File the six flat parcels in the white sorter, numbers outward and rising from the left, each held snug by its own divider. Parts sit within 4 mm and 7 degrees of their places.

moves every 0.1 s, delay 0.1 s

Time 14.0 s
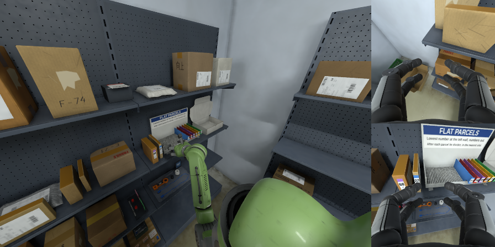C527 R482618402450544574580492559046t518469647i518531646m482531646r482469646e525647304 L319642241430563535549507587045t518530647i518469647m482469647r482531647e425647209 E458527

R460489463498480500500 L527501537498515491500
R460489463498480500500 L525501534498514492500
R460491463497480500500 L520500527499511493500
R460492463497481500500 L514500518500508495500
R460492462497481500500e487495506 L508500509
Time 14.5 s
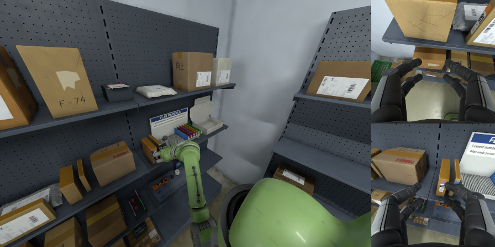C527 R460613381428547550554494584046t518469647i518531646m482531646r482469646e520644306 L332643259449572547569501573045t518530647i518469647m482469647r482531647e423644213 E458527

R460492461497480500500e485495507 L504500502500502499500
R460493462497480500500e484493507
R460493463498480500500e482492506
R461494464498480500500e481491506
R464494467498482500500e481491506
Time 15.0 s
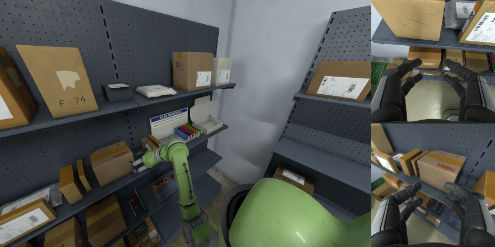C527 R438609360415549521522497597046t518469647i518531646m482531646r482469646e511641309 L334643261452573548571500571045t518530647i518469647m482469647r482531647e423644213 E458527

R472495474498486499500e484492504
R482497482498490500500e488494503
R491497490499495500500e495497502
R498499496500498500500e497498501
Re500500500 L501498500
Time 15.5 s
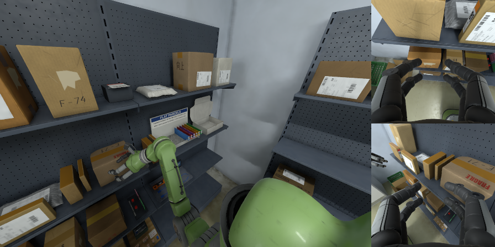C527 R427608350414550503503500600046t518469647i518531646m482531646r482469646e506638310 L334643261452573548571500571045t518530647i518469647m482469647r482531647e423644213 E458527

hold
hold
hold
R502498500
L502499500
hold
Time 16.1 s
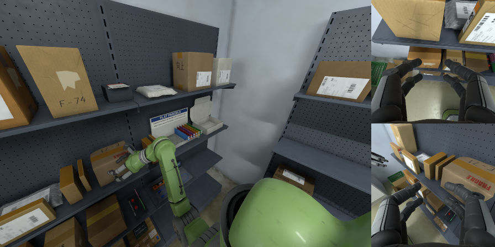C527 R427608350414550503503499600046t518469647i518531646m482531646r482469646e506638310 L334643261452573548571500571045t518530647i518469647m482469647r482531647e423644213 E458527

hold
hold
B502501501
B509507506
B519517514
B528528521
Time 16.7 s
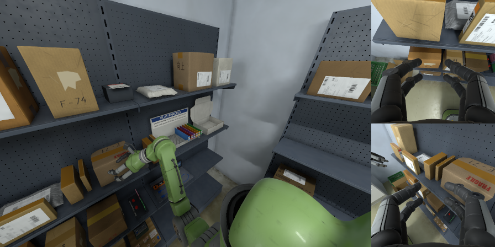C527 R426607350413550503503499600046t518469647i518531646m482531646r482469646e501638310 L333642261451573548571500571045t518530647i518469647m482469647r482531647e418644213 E458527

B536536527
B541541531
L496502498 B543543533
B541541531
B537536528
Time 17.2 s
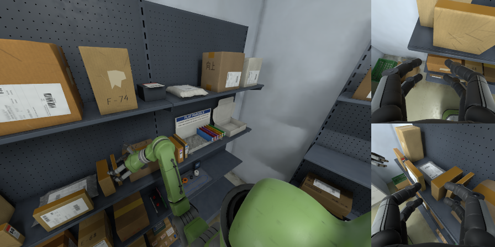C527 R428608350414551503503500600046t518469647i518531646m482531646r482469646e509638310 L335644261452573548571499571045t518530647i518469647m482469647r482531647e425644213 E458527

B530530523
B521521517
B511511509
hold
hold
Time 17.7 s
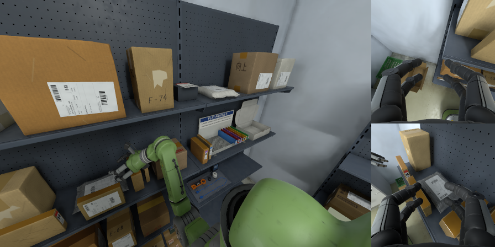C527 R429608350414550503503499600046t518469647i518531646m482531646r482469646e509638310 L336643261452573549571499571045t518530647i518469647m482469647r482531647e426644213 E458527

hold
hold
hold
hold
hold
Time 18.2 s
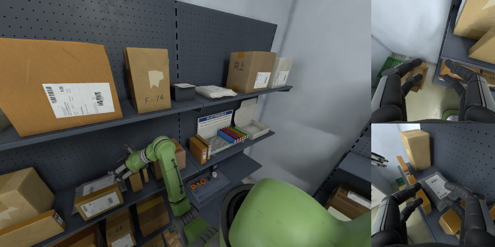C527 R427608350414550503503500600046t518469647i518531646m482531646r482469646e506638310 L334643261452573548571500571045t518530647i518469647m482469647r482531647e422644213 E458527

hold
hold
hold
E509502
E532508
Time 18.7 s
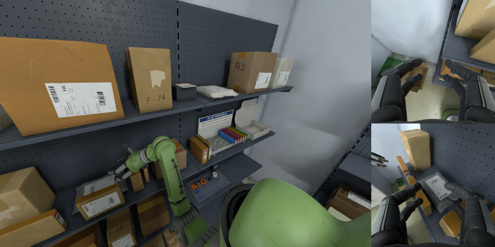C527 R427607350413550503503499600046t518469647i518531646m482531646r482469646e506638310 L334643261452573548571500571045t518530647i518469647m482469647r482531647e422644213 E458527

E564516
E597525
E624532
E641536
E645537
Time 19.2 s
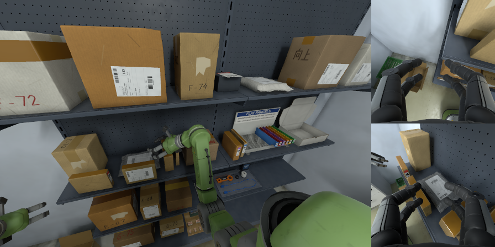C534 R497605372426550545551499586046t518469647i518531646m482531646r482469646e547635299 L372640341482573566596500527045t518530647i518469647m482469647r482531647e426641256 E487535

E635535
E613530
E580521
hold
hold
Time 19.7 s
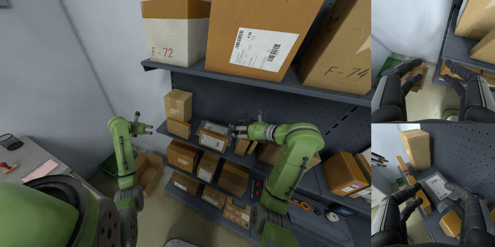C543 R576602355462550578589499545046t518469647i518531646m482531646r482469646e578632267 L453637395520573565596500471045t518530647i518469647m482469647r482531647e453638294 E520543

hold
hold
hold
hold
hold
R492501504499497499500
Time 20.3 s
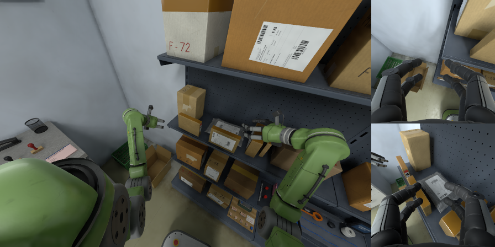C543 R578601354463550578590499543046t518469647i518531646m482531646r482469646e579632265 L457637397521573565595500469045t518530647i518469647m482469647r482531647e455638296 E521543

R482503511498494498500
R471505517496491497500
R464507522495490497500
R460508525495488497500
R458509526495487496500
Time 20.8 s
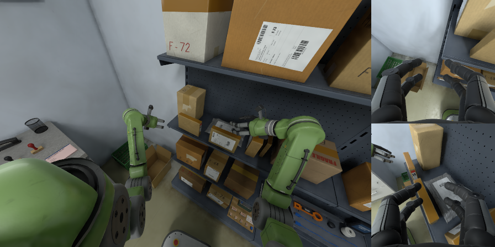C543 R562605364454558567582499557046t518469647i518531646m482531646r482469646e574627274 L457637397521573565595500469045t518530647i518469647m482469647r482531647e455638296 E521543

R458509525495487496500
R458510525496487496500
R459512525496487496500
R461513523496488496500
R467515517497489497500
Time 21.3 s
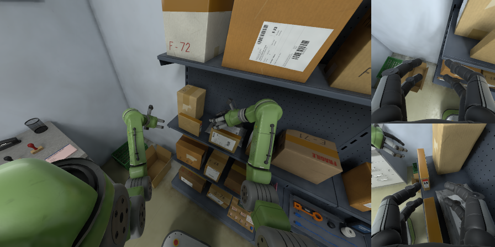C543 R540612377444567549566499575046t518469647i518531646m482531646r482469646e565618287 L457637396521573565595500469045t518530647i518469647m482469647r482531647e455638295 E521543

R475517511498491498500
R484517505498493498500
R491514501498495498500
R496508499
hold
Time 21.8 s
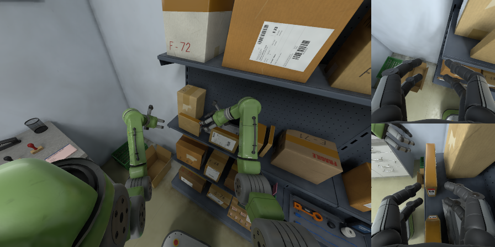C543 R531620380442571539556500583046t518469647i518531646m482531646r482469646e561615290 L457637396521573565595500469045t518530647i518469647m482469647r482531647e455638295 E521543

hold
hold
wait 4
R494506500
R486515503500499500500
R482521507
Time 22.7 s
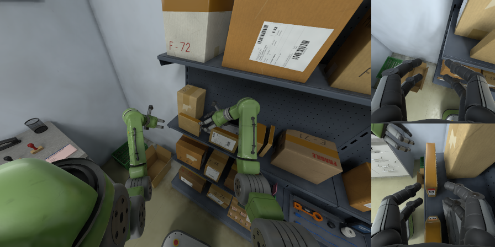C543 R529622381441571539556500583046t518469647i518531646m482531646r482469646e559616289 L457637396521573565595500469045t518530647i518469647m482469647r482531647e455638295 E521543

R481521509501500500500
R485518508
R489513505
R495506502
hold
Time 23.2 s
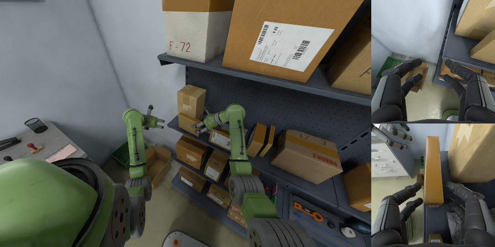C543 R521632385441571539556500583046t518469647i518531646m482531646r482469646e556617289 L457637396521573565595500469045t518530647i518469647m482469647r482531647e455638295 E521543

R501500498
Rt500504500i500497500m500497500r500503500
Rt500506500i500495500m500495500r500505500
Rt500506500
Rt500506500i500495500m500495500r500505500
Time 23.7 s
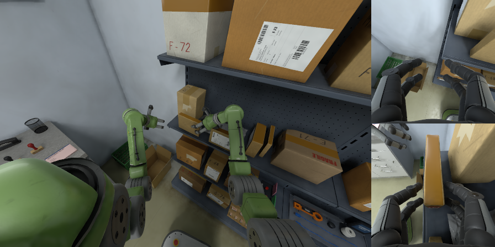C543 R520632386441571540556500583038t518474647i518528646m482528646r482472646e556617289 L457637396521573565595500469045t518530647i518469647m482469647r482531647e455638295 E521543

Rt500506500i500495500m500495500r500505500
Rt500506500i500495500m500495500r500505500
Rt500501499i500499500m500495500r500505500
Rt500500499i500501500m500501500r500505500
Rt500504499i500497499m500497499r500502499
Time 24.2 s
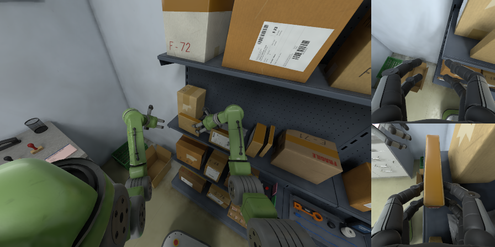C543 R521632386441571540556500583030t518478647i518524647m482523647r482478647e556617289 L457637396521573565595500469045t518530647i518469647m482469647r482531647e455638295 E521543

Rt500508498i500491498m500492498r500507498
Rt500511497i500486496m500486496r500510496
hold
Rt500509497r500510497
hold
hold
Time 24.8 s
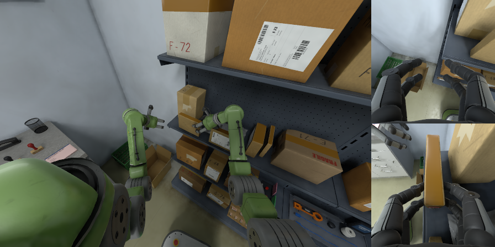C543 R521632386441571540556500583027t518480647i518523647m482523647r482479646e556617289 L457637396521573565595500469045t518530647i518469647m482469647r482531647e455638295 E521543

R500492497
R499486493
R496481484500501499500
R495479474500502498500
R497480467500503499500
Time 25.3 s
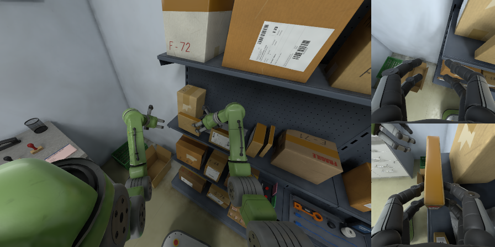C543 R519625379443572541557499582027t518480647i518523647m482522646r482479646e555619287 L457637396521573565595500469045t518530647i518469647m482469647r482531647e455638295 E521543

R500484464500503499500
R507492462500503500500
R514500461500502501500e506522479 Le500499501
R521507459499502501500
R526511458499502501500
